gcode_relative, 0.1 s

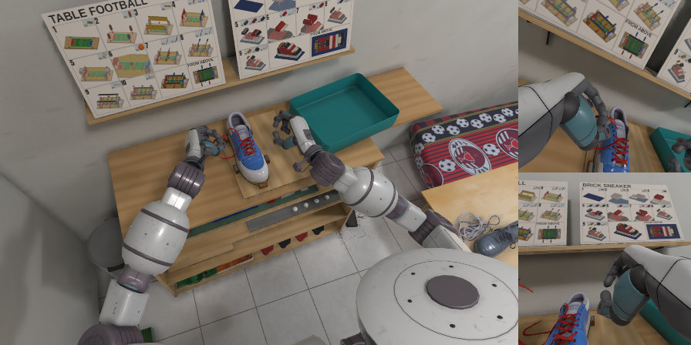R 847 -53 957, 71 45 -54, 70 -37 61, 0, tips 24 43 133, 27 74 135, 8 54 93. L 863 140 974, 32 -78 -53, -94 -35 -5, 0, tips 24 -49 133, 29 -63 136, 9 -56 78. Base. Camera 176 271 1826, 51 -20 -84, -37 -93 0

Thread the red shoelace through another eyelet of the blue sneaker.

T1 G91 G1 X0.0 Y0.0 Z0.0 A0.0 B0.0 C0.0 S0.3
T2 G91 G1 X10.3 Y-0.2 Z-9.9 A2.4 B-0.6 C3.5 S0.0
